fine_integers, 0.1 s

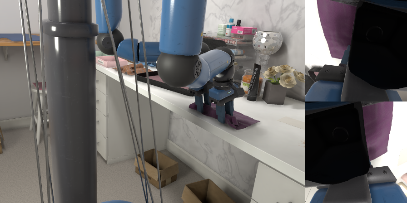R 406 -76 771, 26 0 -96, 96 1 26, 28. L 405 40 770, 26 1 -97, -97 -1 -26, 29. Base. Camera -302 -709 1126, 50 80 -32, 86 -51 6
40559,-7605,77066,20737,20837,2749,2786,40507,3954,77030,-20925,20653,-2603,2919,0,0,0

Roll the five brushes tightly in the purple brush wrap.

40521,-7610,77027,20703,20902,2755,2536,40515,3954,77004,-20921,20647,-2618,2619,0,-17,-2
